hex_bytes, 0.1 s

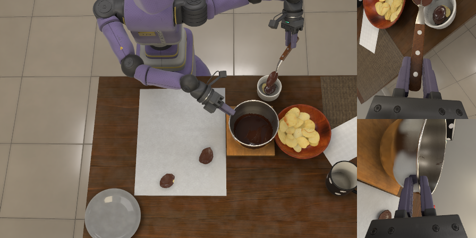R 47 1641 667, 78 43 -45, 37 -90 -21, 10. L 267 1578 895, -1 78 -63, -57 51 64, 17. Camera 1762, -8 93 37, 100 8 0

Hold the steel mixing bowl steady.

8028017FA800800800DD68DE7827FF77780B703FF5
